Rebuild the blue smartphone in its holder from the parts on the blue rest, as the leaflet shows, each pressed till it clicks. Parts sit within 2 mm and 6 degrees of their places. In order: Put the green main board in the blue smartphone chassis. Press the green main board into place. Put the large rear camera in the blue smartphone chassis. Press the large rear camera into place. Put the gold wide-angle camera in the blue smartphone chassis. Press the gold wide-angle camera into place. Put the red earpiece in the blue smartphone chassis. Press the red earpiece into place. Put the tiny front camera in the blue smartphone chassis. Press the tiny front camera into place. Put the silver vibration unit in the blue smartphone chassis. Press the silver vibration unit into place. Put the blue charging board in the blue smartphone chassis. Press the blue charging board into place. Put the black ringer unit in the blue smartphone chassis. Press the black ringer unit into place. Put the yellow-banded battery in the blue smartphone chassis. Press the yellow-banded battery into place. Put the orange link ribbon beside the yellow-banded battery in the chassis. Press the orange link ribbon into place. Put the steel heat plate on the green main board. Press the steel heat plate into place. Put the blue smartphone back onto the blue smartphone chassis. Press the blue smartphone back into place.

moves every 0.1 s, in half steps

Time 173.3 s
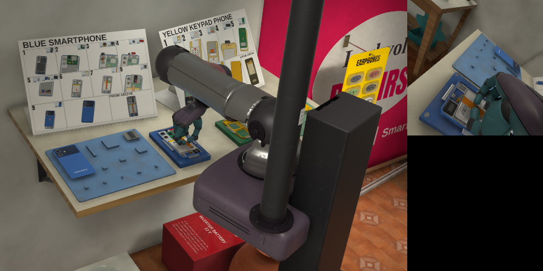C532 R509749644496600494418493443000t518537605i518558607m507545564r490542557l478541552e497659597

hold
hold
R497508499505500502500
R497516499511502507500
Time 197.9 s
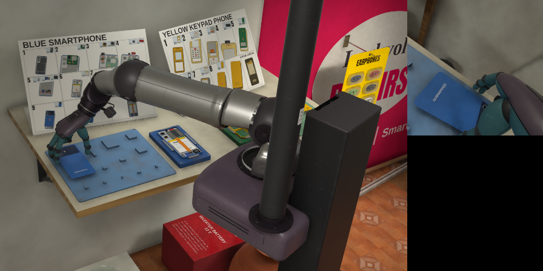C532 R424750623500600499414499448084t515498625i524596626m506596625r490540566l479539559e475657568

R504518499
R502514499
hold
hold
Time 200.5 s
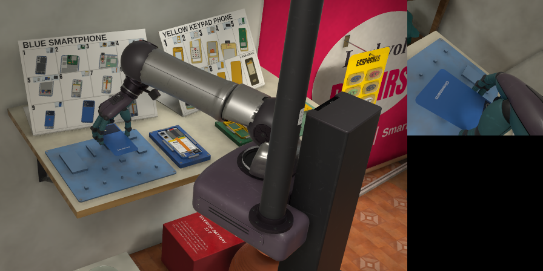C532 R457738635499600501415499448073t515503624i524591625m506591625r490541561l479540555e478646573

R640498554502500499500
R638498555e540504562
R638498555503500501500e543512563
R638498553
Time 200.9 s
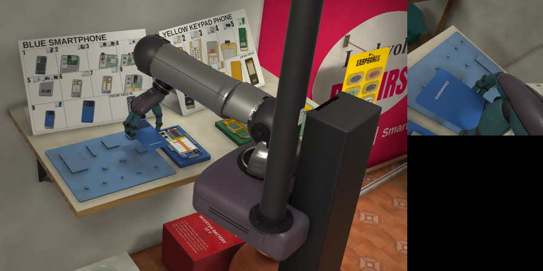C532 R480738644498600502415499448073t515503624i524591625m506591625r490541561l479540555e485646583

R639498552
R625502549
R602508538503498501500e548520553
R570516527
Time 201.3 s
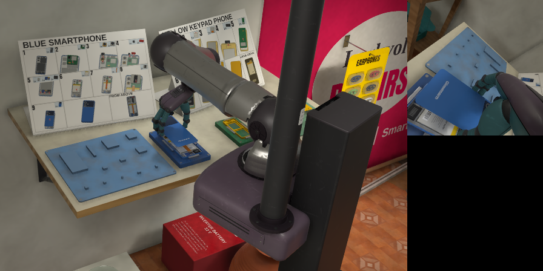C532 R499739651497600503415499447073t515503624i524591625m506591625r490541561l479540555e494648593

R539520513
R519518506
hold
hold
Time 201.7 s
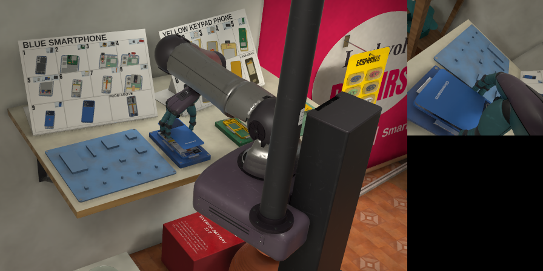C532 R503742653497600503415499447073t515503624i524591625m506591625r490541561l479540555e497651596

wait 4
R499500496
hold
Rt501505500
hold
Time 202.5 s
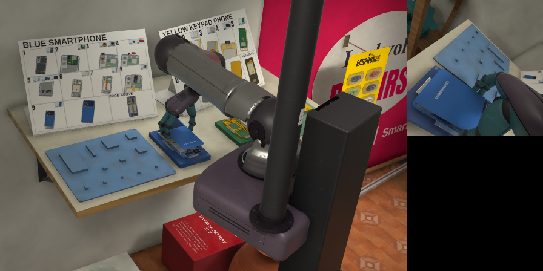C532 R503742652497600503415500447073t515503624i524591625m506591625r490541561l479540555e497651596

hold
R501510497503502501500
R499520498503502503500
R499524498503502503500
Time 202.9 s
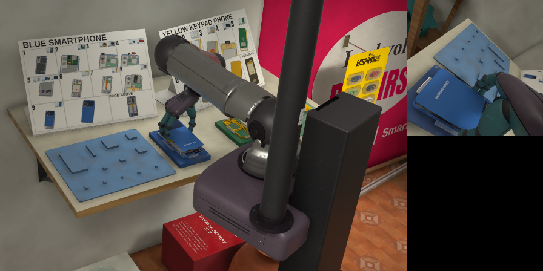C532 R503743652497600504415500448073t516503624i524591625m506591625r490541561l479540555e497652596

R499520498
R501516497
R501512497
hold
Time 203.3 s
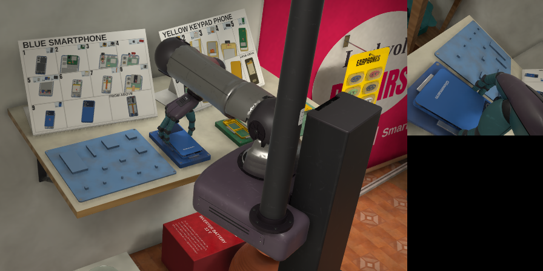C532 R502747652496600505415499448073t516503624i524591625m506591625r490541561l479540555e497653596

hold
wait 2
Rt500502500i500499500m500499500
Rt500499500i500499500m500499500
Rt500498500i500502500m500502500
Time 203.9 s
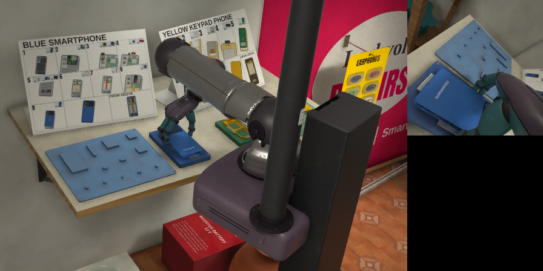C532 R502747652496600505415499448074t515502624i524591625m506591625r490541561l479540555e497653596

Rt500496500i500505500m500505500
Rt500494500i500507500m500507500r500500501l500500501
Rt500496500i500504500m500504500r500500502l500500502
hold
